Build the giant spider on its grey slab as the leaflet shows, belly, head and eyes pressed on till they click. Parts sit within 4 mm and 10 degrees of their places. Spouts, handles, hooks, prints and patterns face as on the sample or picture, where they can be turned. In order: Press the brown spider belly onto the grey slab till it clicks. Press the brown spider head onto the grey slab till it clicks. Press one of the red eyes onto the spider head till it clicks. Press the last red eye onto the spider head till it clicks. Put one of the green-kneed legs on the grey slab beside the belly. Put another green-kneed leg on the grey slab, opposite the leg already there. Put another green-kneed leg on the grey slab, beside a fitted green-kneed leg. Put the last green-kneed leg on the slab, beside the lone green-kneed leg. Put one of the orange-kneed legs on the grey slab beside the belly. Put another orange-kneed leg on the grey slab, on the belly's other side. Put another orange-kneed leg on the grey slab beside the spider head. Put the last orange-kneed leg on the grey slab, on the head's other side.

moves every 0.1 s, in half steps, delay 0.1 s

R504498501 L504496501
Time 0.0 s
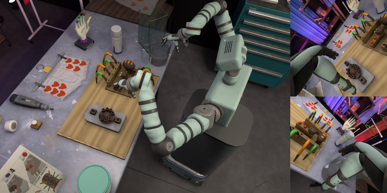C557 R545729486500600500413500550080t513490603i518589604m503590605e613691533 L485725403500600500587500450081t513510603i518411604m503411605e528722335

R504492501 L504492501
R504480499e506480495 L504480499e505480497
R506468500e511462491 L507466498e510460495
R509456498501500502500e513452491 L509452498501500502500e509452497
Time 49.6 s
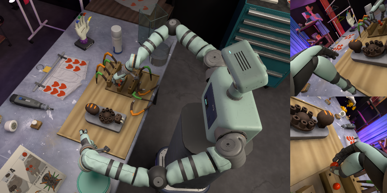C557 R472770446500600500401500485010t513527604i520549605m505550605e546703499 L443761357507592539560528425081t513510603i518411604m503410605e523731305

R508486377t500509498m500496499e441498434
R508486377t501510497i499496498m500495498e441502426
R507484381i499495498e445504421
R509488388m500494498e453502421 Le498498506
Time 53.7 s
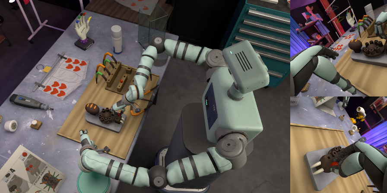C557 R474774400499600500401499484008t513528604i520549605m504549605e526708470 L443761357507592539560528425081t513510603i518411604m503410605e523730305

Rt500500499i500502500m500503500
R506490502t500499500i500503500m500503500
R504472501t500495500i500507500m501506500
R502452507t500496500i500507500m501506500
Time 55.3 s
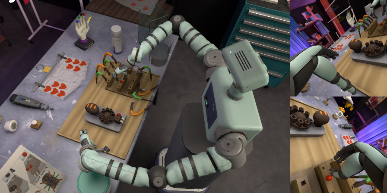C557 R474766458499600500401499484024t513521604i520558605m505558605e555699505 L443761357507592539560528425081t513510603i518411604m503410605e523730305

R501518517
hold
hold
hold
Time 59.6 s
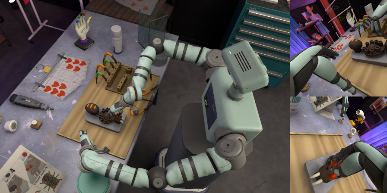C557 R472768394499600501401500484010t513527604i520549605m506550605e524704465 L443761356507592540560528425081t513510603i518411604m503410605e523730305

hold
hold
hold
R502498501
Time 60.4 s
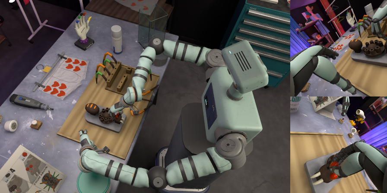C557 R472769394499600500401499484010t513527604i520549605m506550605e524705465 L443761357507592540560528425081t513510603i518411604m503410605e523730305

R504496501
hold
R504498501
R504504501
R504510501
R502514501
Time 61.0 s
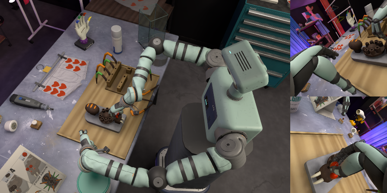C557 R472769394499600500401499484010t513527604i520549605m506550605e524705465 L443761357507592539560528425081t513510603i518411604m503410605e523730305

R502510501
R504504501
hold
hold
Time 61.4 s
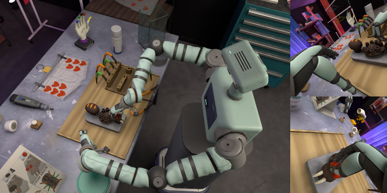C557 R472772394499600500401499484010t513527604i520549605m506550605e524707465 L443761357507592539560528425081t513510603i518411604m503410605e523730305

hold
R502496501
Rt502513496i498493498m499494498
R502500501t503521492i497489496m499490496
R504504501t504526488i497486494m499487494
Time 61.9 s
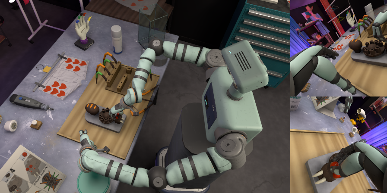C557 R472772394499600500401499484010t513527604i520549605m505550605e524707465 L443761357507592539560528425081t513510603i518411604m503410605e523730305

R504506501
R502508501t503526488i498485494m499487494
R502512501i497485494
R504518501
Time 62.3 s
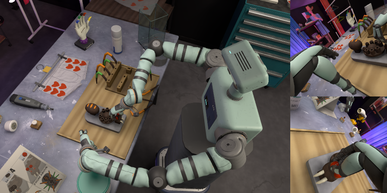C557 R472773394499600500401499484008t514529604i520549605m505550605e524708465 L443761357507592539560528425081t513510603i518411604m503410605e523730305

R501520502
R501522502
hold
hold
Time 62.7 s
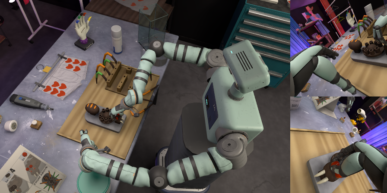C557 R473774394498600500401498484007t513529604i520548605m503550605e524709464 L444761357506592540560528425081t513510603i518411604m503410605e523730305

hold
R501518504t502524490i497487495
R501506502t501512496i498494498m501494498
R504494501t500499500i500499500m500499500
R504492501i500501500m500501500
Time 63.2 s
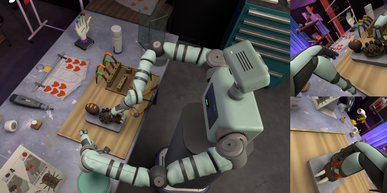C557 R473774394499600500401499484007t513529604i520549606m503550605e524709464 L443761357507592540560528425081t513510603i518411604m503410605e523730305

Rt500499500i500501500m500501500
Rt500499500i500502500m500502500
R506492502t500498500i500503500m499504500
R504480501t500494500i500508499m500507499
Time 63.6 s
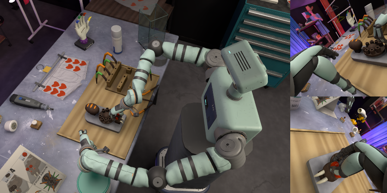C557 R473774394499600500401499484012t513526604i521551606m503552605e524708465 L443761357507592539560528425081t513510603i518411604m503410605e523730305

R502468501t500495500i500509499m501507499
R502466501i499505499m502503500
R502468501i499501500
R502478501
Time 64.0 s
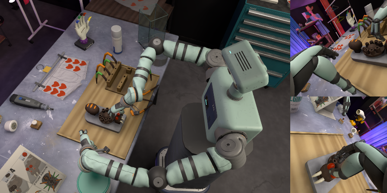C557 R473769394499600500401499484024t513522604i521559605m504558605e524705465 L443761357507592539560528425081t513510603i518411604m503410605e523730305

hold
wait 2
Rt499499501i500501501
Rt499492502i499509502m500493497
Rt500482502i497520502m499482482
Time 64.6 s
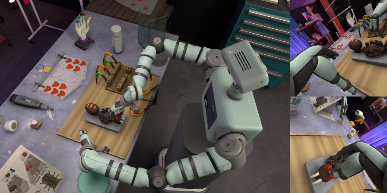C557 R473766394499600500401499484025t513521604i520559605m505558605e524704465 L443761357507592539560528425081t513510603i518411604m503410605e523730305

Rt500474499i496526498m500481469
Rt500477497i495520496m502489467
Rt500485497i495510497m502496477
Ri497506498m500499490
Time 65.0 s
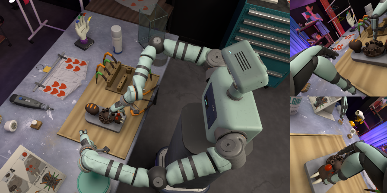C557 R473766394499600500401499484051t512497605i516583606m505538575e524704465 L443761357507592539560528425081t513510603i518411604m503410605e523730305

Rm500499495
hold
R504490501
R503464503
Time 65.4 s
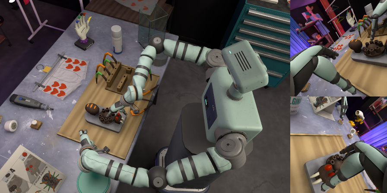C557 R473766394499600500401499484060t512489603i513589604m505537563e524704465 L443761357507592539560528425081t513510603i518411604m503410605e523730305

R498444514502494501500t500507501i500497501
R487454550508478502500t500513501i500492501
R475470589511462503500t500515501i500489501
R468486612515452505500t500512500i500488500
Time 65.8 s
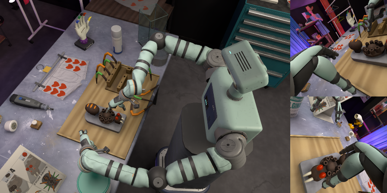C557 R472758397499600502402499480055t513493604i513587605m505536563e526699470 L443761356507592540560528425081t513510603i518411604m503410605e523730305

R465494623515448507500t500512500i500488500
R467498624514446508500t500514500i500488500
R467498622515446511500t500513500i500488500
R466498619515448513500t500510500i500488500
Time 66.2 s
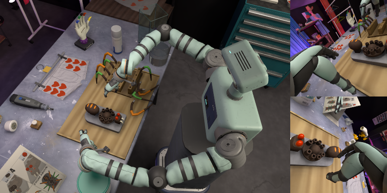C557 R463756425491599511419499442028t513512605i513569605m505536563e536701487 L443761357507592539560528425081t513510603i518411604m503410605e523730305

R467498617513448512500t500502499i500496499m500500499
R467498617512446514500t501512497i501487497m500500498
R468500612510450516500t500499500i500499500m499500500
R473514582507464512500t501507499i501492499m500500499
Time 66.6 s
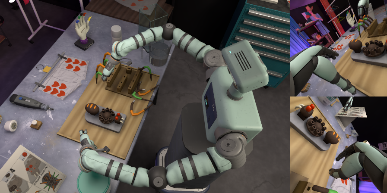C557 R454756452476596514448499414012t513522604i513557604m505536562e542708495 L443761357507592539560528425081t513510603i518411604m503410605e523730305

R482522547506478508500t499497501i499503501m500500501
R492514519503490503500t500506499i500494499m501500500
Rt499496501i499503501m500500501
hold
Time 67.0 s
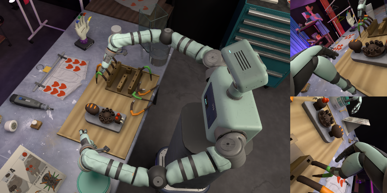C557 R449760465468594511465499406007t513525604i513554604m505536562e541714493 L443761357507592539560528425081t513510603i518411604m503410605e523730305

Rt500496501
hold
Ri500501500
R501496496
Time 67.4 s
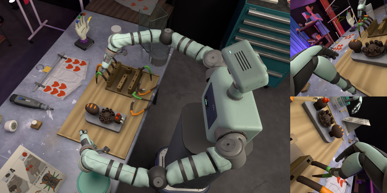C557 R449759465468594511465499406011t512522604i513556605m505536562e541714493 L443761357507592539560528425081t513510603i518411604m503410605e523730305

R501494496
hold
hold
R504498499
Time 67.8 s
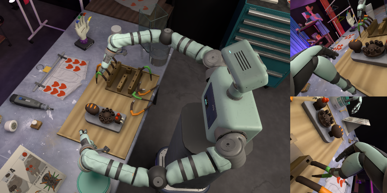C557 R448759464468594511465499406012t513522605i513557605m505536562e540714493 L443761357507592539560528425081t513510603i518411604m503410605e523730305

R500510500
R495524503502500501500
R493528502
R491526502t500503500i500498500
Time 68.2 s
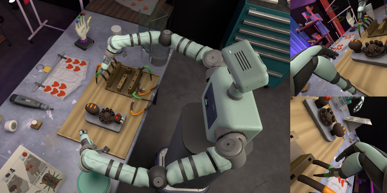C557 R448762465468594512465500406012t513522605i513557605m505536562e540716492 L443761357507592539560528425081t513510603i518411604m503410605e523730305

R494524500t500506500i500496500
R498518501i500496500
R500508500t500505500i500496500
Rt500505500i500496500
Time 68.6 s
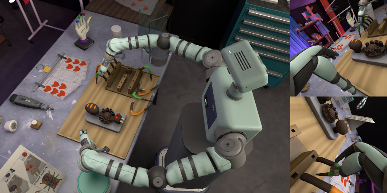C557 R445769466468594512465500406005t513527605i513553605m505536562e538719489 L443761357507592539560528425081t513510603i518411604m503410605e523730305

Rt500505500i501495500
Rt500503499i500497499
Rt501506497i501493497m500500498
Rm500500497
Rt501508498i501493498
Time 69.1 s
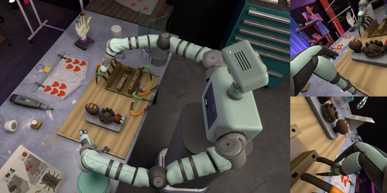C557 R446769466468594512465500406002t513529605i513551605m505536562e538719489 L443761357507592539560528425081t513510603i518411604m503410605e523730305

Rm500500497
hold
Rm500500497
R503480497
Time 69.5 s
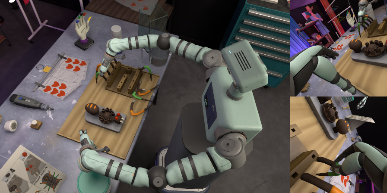C557 R445769466468594512465500406002t513529605i513551605m505537558e538719489 L443761357507592539560528425081t513510603i518411604m503410605e523730305

R503452497
R506442479501514502500m500500498e506458516
R514456446503538503500e512446522
R521472423503552503500
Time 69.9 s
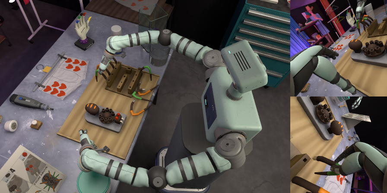C557 R446760463468593516457501410002t513530605i513551605m505537556e539714491 L443761357507592539560528425081t513510603i518411604m503410605e523731305

R522482413503558505500
R523496411505560506500
R521496410505560506500
R518494413505562504500
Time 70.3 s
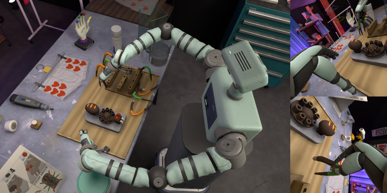C557 R451758444475591532423501436002t513530605i513551605m505537555e538702490 L443761357507592539560528425081t513510603i518411604m503410605e523731305

R517494415505562504500
R518494413505562504500
R518494413506562502500
R518502428506552502500
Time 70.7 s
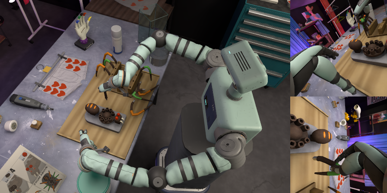C557 R455758426491589544402501478002t513530605i513551605m505537555e527699472 L443761357507592539560528425081t513510603i518411604m503410605e523731305

R514516448504536501500
R509520471502522501500
R507510492
hold
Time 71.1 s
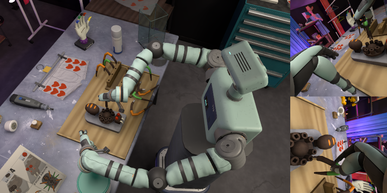C557 R457761415501588548400500503002t513530605i513551605m505537555e522701454 L443761356507592540560528425081t513510603i518411604m503410605e523731305

R503498505
hold
hold
hold
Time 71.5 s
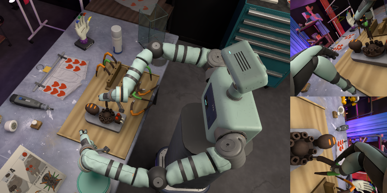C557 R457761416501588547400500503002t513530605i513551605m505537555e522701454 L443761357507592539560528425081t513510603i518411604m503410605e523731305

hold
R503498503
hold
hold
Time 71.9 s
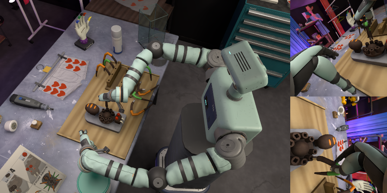C557 R457761416501588547400500502002t513530605i513551605m505537555e522701454 L443761357507592540560528425081t513510603i518411604m503410605e523731305

hold
hold
R504500501
R501506502
R501512502
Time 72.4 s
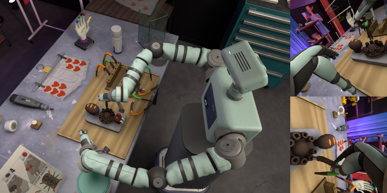C557 R457761416501588547400500502002t513530605i513551605m505537555e522701454 L443761357507592539560528425081t513510603i518411604m503410605e523731305

R504514501
R504508501
hold
hold
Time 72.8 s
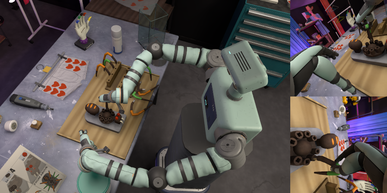C557 R457764416501588547400500503001t513530605i513551605m505537555e522703454 L443761357507592539560528425081t513510603i518411604m503410605e523731305

R502500499t501510497i502490497m500501500
R502504499t502517493i503483493
R504508499t503525489i505475489
R504512499m500500499
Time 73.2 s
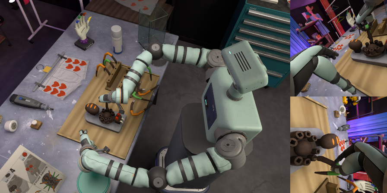C557 R457765416501588547400500502001t512530604i513550605m506537555e522703454 L443761357507592539560528425081t513510603i518411604m503410605e523731305

R502516499t504524489m500500498
R502520499i505476488
R504518499e498506491
R504514499e498508493
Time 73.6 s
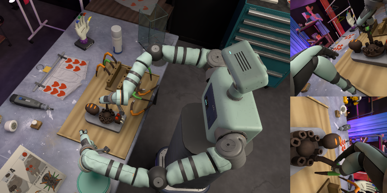C557 R457768416501588547400500503000t512531604i513550605m506538553e521705453 L443761357507592539560528425081t513510603i518411604m503410605e523731305

R502508501e499506496
Re499510498
R504506501
R504506501501500498500
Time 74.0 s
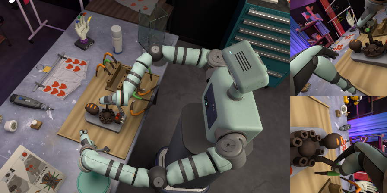C557 R457769416501588547400500503000t512531604i513550605m506537553e521705453 L443761357507592539560528425081t513510603i518411604m503410605e523730305

hold
Rt504519492i504482492
R504500501t501507498i501494498
R504496499t500499500i498500500
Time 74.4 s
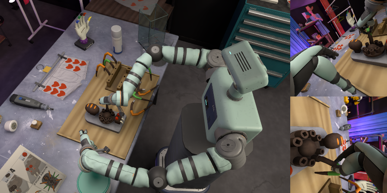C557 R457769416501588548400500503000t512531604i516550605m506537553e521706452 L443761357507592539560528425081t513510603i518411604m503410605e523731305

R504496499t499498500i495501500
Rt500498500i498501500
Rt500498500i499502500
R506492502i499501499
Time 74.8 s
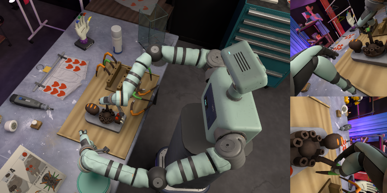C557 R457769415502588548400501503004t511528604i514552606m506537553e521705453 L443761357507592540560528425081t513510603i518411604m503410605e523731305

R505472491t500494500i499505499m500499502
R505450483498498499500t501494500i500506499m500499506
R518436495494488500500i500504500m500500505
R536434519487476500500i500500501m500500505
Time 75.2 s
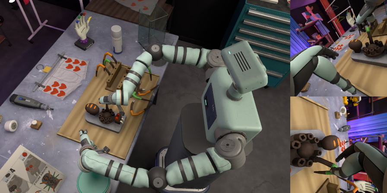C557 R458765414502588548400501502009t511525604i513556605m506537554e521702452 L443761357507592539560528425081t513510603i518411604m503410605e523731304

R555456559480464498500m500500504
R568482594476456495500m500500502
R572494607477454493500m500500502e594496658
R572498607478454491500
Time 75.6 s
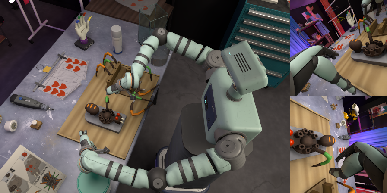C557 R468754424492594534403500476012t512522604i513557606m506536561e531696479 L443761356507592540560528425081t513510603i518411604m503410605e523731305

R571500603479452487500
R571498603479452485500
R570498601480454483500
R568498600480454483500
